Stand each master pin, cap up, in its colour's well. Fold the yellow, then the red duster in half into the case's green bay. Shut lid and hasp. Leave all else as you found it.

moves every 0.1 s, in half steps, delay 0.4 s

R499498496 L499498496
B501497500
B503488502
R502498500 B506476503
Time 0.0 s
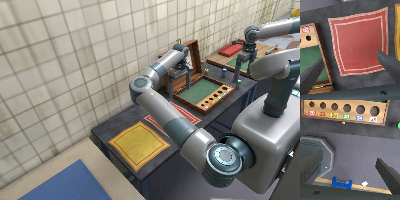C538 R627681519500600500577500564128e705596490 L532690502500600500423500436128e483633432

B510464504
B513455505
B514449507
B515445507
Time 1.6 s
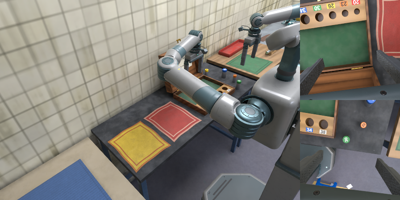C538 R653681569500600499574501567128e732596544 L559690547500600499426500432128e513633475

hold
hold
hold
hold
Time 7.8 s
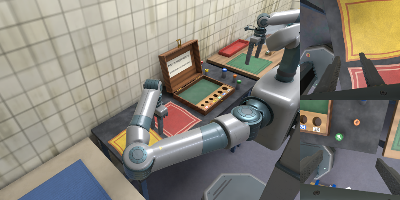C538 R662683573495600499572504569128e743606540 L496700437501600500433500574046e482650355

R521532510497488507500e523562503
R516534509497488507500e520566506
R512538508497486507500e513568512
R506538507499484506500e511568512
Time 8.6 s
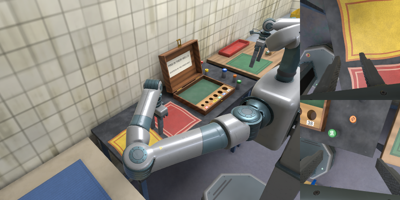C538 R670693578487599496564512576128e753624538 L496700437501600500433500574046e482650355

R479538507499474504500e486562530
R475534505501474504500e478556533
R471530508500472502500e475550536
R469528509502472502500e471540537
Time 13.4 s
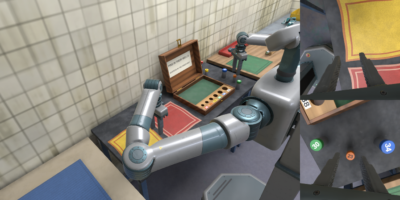C538 R646718592500600500479500598049e727657566 L496700437501600500433500574046e482650355

hold
hold
hold
R502498500500500500460
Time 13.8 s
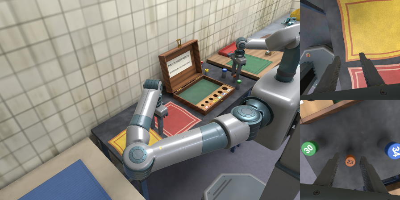C538 R646726592500600500479500598049e727659566 L496700437501600500433500574046e482650355

R502498500500500500460
R502498498500500500465
hold
R500484498
R500452498
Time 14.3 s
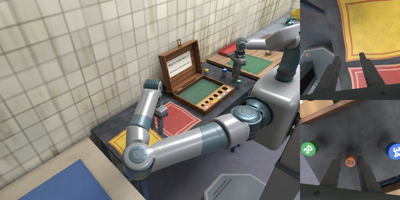C538 R646727592500600500479500598023e727659566 L496700437501600500433500574046e482650355

R487422486500498500500
R468410464500492500500
R442424439500486500500
R423454418500482500500e436502534
R410478407500480500500e419506540
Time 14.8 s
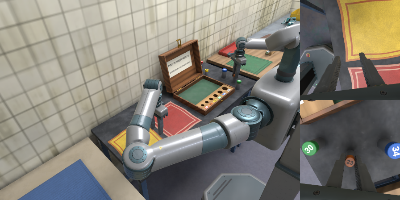C538 R646725592500600500479500598022e727658566 L496700437501600500433500574046e482650355

R405492400498478500500
R402496398498478500500
R402496396498478500500
R404498396500478500500
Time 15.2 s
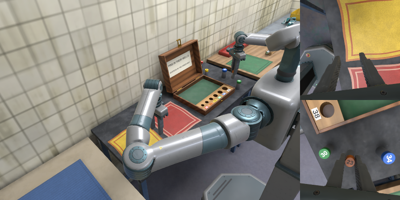C538 R638712584500600500473500596022e721657569 L496700437501600500433500574046e482649355

R404498396500478500500 L502498498
R404498398500478500500
R402496398498478500500e361496522
R402496398498476502500e360480514
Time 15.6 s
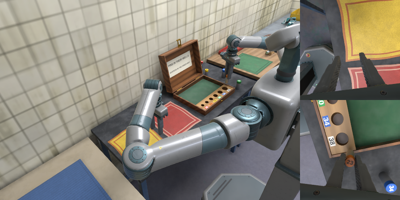C538 R622712568500600500461500592022e705660576 L496700437501600500433500574046e482649355

R402496398498476502500e354478505
R404498398500478502500e352490497
R404498398500478500500e346498488
R412504406500480500500e359502481
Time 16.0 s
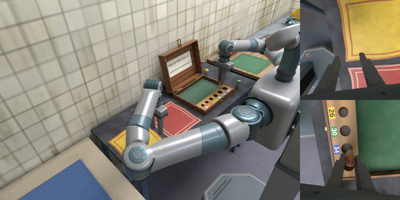C538 R608712553501600500452500587022e683662581 L496700437501600500433500574046e482649355

R431516425498484500500e393516480
R454520448498488502500e431518482
R478516472
hold
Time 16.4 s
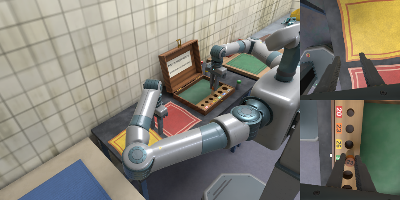C538 R589712534500600500439500579022e658659581 L496700437501600500433500574046e482649355

hold
hold
hold
hold
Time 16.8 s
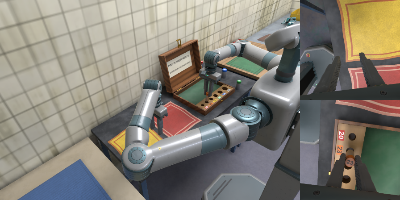C538 R580715524500600500433500574022e643661578 L495700437501600500433500574046e482649355

hold
R505498503
hold
hold
hold
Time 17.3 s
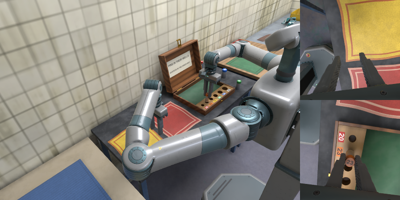C538 R579715524500600500433500574022e643662578 L496700437501600500433500574046e482649355

hold
R504504501
R505512503
R505522503
R504530501
R504538499
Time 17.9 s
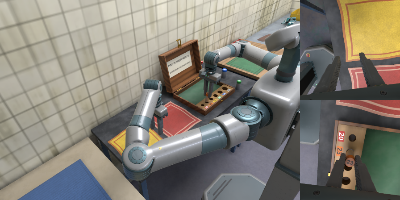C538 R579715524500600500433500574022e644662578 L496700437501600500433500574046e482649355

R504542499
R504530499
R502516500
hold
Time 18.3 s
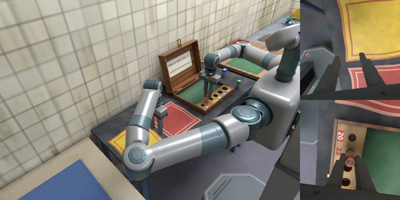C538 R580718525500600500433500574022e644664578 L496700437501600500433500574046e482649355

hold
R502500500500500500534
hold
hold
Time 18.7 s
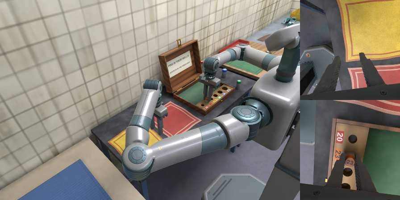C538 R580724525500600500433500574022e645668578 L496700437501600500433500574046e482649355

hold
R504492501
R509466504
R521440512
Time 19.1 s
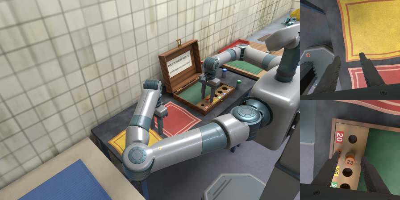C538 R580724525500600500433500574056e645668578 L496700437501600500433500574046e482649355

R552440532
R583458552
R607478569
R616490575
R619494577
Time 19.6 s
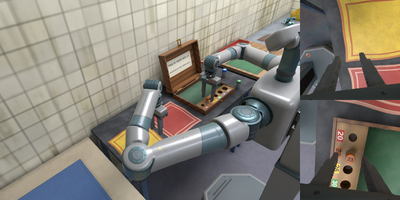C538 R581720525500600500433500574056e646665578 L496700437501600500433500574046e482649355

R619496577
R619496577
R621494576
R621494578
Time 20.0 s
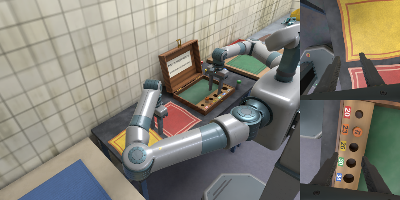C538 R595715535500600500433500574056e666661581 L496700437501600500433500574046e482649355

R621496578
R619496577
R616496575
R607496569
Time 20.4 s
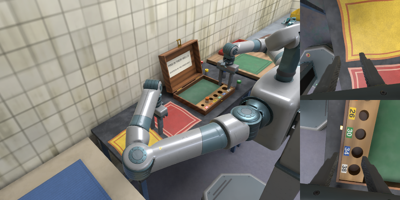C538 R615714548500600499433500574056e693660579 L496700437501600500433500574046e482649355

R593496560
R564496540
hold
hold
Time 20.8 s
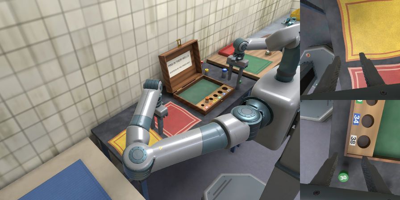C538 R634714561500600499433500574056e718657571 L496700437501600500433500574046e482649355

hold
hold
hold
hold
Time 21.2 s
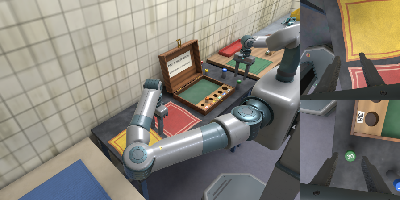C538 R646713569500600499433500574056e731654564 L496700437501600500433500574046e482649355

hold
R499498496
hold
hold
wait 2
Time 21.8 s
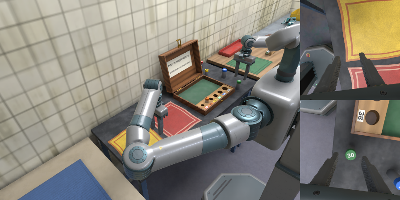C538 R646714569500600499433500574056e731654563 L496700437501600500433500574046e482649355

R500522500
R500544500
R502562500
R502562500
R502544500
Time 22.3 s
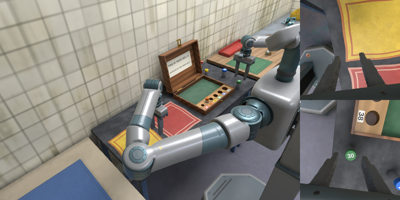C538 R646714569500600500433500574056e731654564 L496700437501600500433500574046e482649355

hold
hold
hold
hold
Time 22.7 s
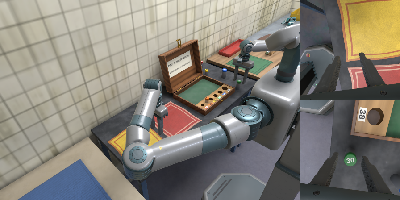C538 R646723569500600499433501574056e731656563 L496700437501600500433500574046e482649355

R502498498500500500460
R502498498500500500460
R502498498500500500460
R502500498500500500471
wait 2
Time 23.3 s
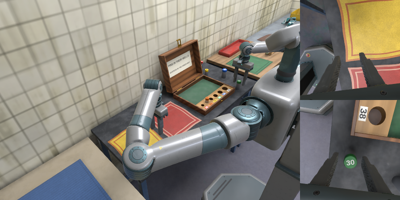C538 R646725569500600499433500574056e731657563 L496700437501600500433500574046e482649355

R502482498
R500452498
R486424491e483480514
R462410477
R434422459
R409450446
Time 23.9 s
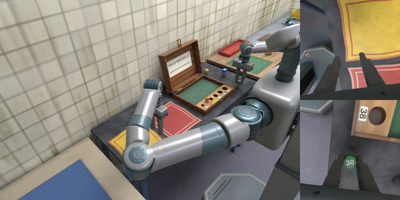C538 R646725569500600499433501574029e731657563 L496700437501600500433500574046e482649355

R394476437
R387492432
R387494430
R386496428e352512544
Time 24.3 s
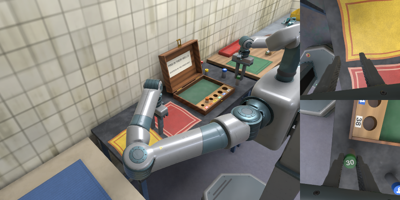C538 R643714567500600499433500574029e726654567 L496700437501600500433500574046e482649355

R386496428e348504535
R386496428
R399502438
R422516451
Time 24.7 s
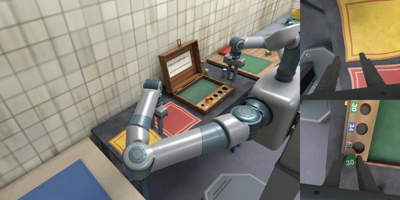C538 R625710557501600500433501574029e704657577 L496700437501600500433501574046e482649355

R450522468
hold
hold
hold
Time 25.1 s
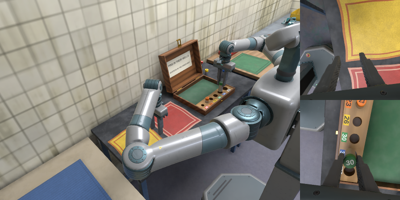C538 R604710545501600500433501574029e679657582 L496700437501600500433501574046e482649355

R502498498
hold
hold
R502506500
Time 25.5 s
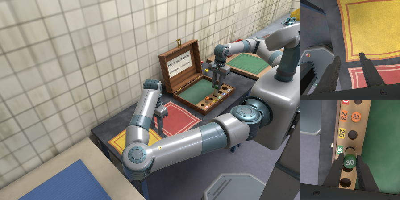C538 R598713541500600500433501574029e671660582 L496700437501600500433501574046e482649355

R502514500
R502524500
R502530500
R502536500
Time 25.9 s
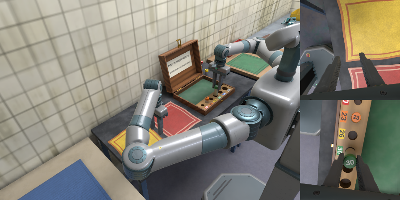C538 R598713541500600499433501574029e671660582 L496700437501600500433500574046e482649355

R502538500
R502528498
R502514500
hold
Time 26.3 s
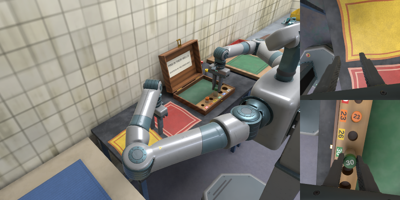C538 R598718541500600499433501574029e671662581 L496700437501600500433500574046e482649355

hold
R502500500500500500523
hold
hold
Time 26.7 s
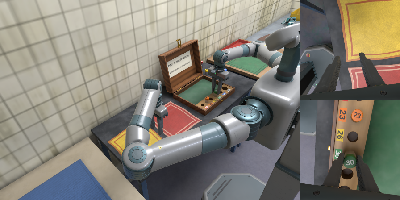C538 R598722541500600499433501574029e672665581 L496700437501600500433500574046e482649355

R502500498
R502494498
R504468499
R506438509
R513428540
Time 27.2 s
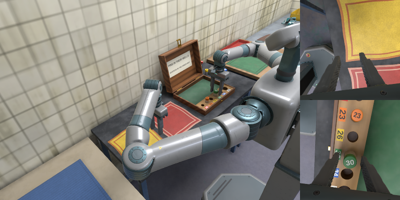C538 R598723541500600499433501574052e672665581 L496700437501600500433500574046e482649355

R522436575
R530460604
R536480621
R540492629
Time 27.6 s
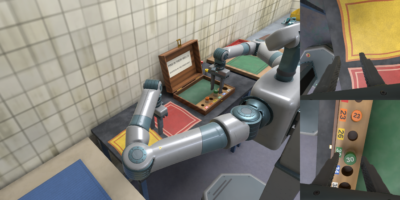C538 R598717542500600500433500574052e672663581 L496700437501600500433500574046e482649355

R540498630
R538498631
R536498631
R534498632e532488495
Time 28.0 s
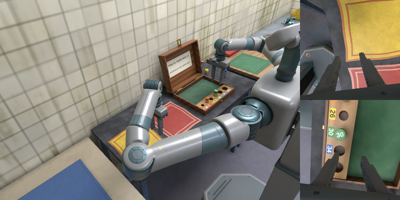C538 R602711558500600499433501574052e681658581 L496700437501600500433500574046e482649355

R528500631
R508498631
R485498630
R459498623
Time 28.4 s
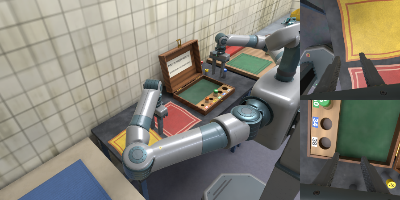C538 R608711580500600498433501574052e691658580 L496700437501600500433500574046e482649355

R440500613
R440512591
R451522568
R470522539
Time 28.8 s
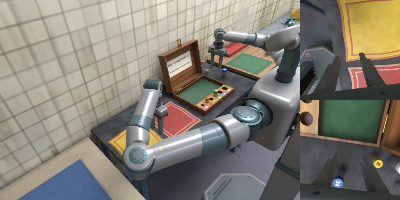C538 R609711602500600498433502574052e691657580 L496700437501600500433500574046e482650355

hold
hold
hold
hold
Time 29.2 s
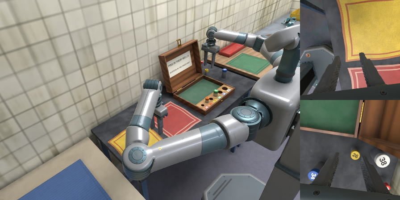C538 R600713617501600498433502574052e677657582 L496700437501600500433500574046e482650355

hold
R500522498
R500544498
R500562500
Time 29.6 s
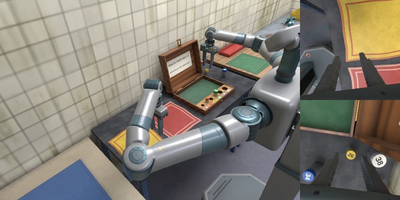C538 R599714618500600499433501574052e675658582 L496700437501600500433500574046e482650355

R500562500e497524497
R500544500
hold
hold
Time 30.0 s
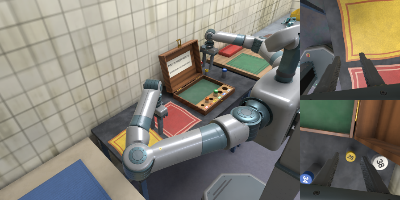C538 R598717618500600499433501574052e675659582 L496700437501600500433500574046e482650355

hold
hold
R502498500502500500460
R502498500500500500460
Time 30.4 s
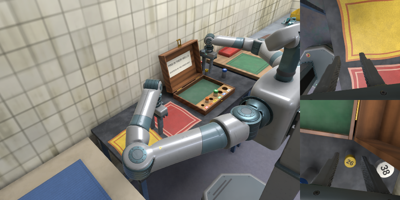C538 R598726618500600499433501574052e675662581 L496700437501600500433500574046e482649355

R502498498500500500460
R502498498500500500490
R502480498500500502490
R502448498500500502490
R502408498
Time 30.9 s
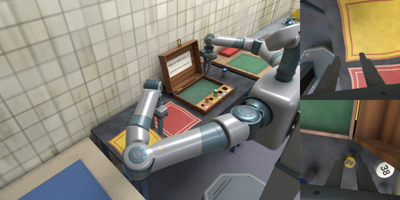C538 R598726618500600500433501574025e675662581 L496700437501600500433500574046e482649355

R503378495
R512376479
R526392451e529456500
R542424419e553472497
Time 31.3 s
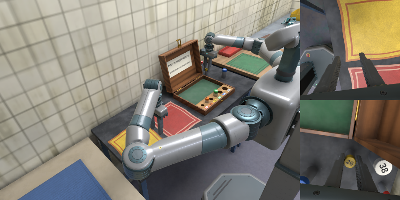C538 R598722618500600500433500574025e675661581 L496700437501600500433501574046e482649355

R553456395e568488494
R549480377e568498492
R535492366e552500493
R511498361498500498500
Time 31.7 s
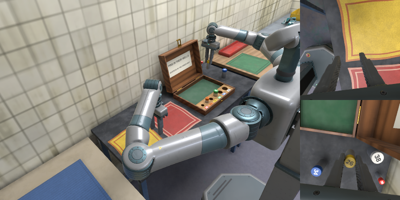C538 R600703614499600500433500574025e677654582 L496700437501600500433501574046e482649355

R486500360
R470498361
R460498361
R456498362e439488509
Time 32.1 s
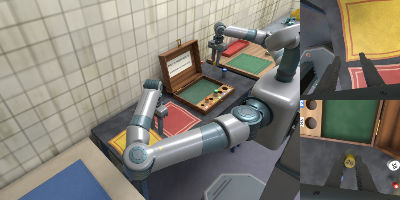C538 R607700595499600501433499574025e688652581 L496700437501600500433500574046e482650355

R454498363e430476507
R454498363e417476505
R454500363e409480503
R455504365
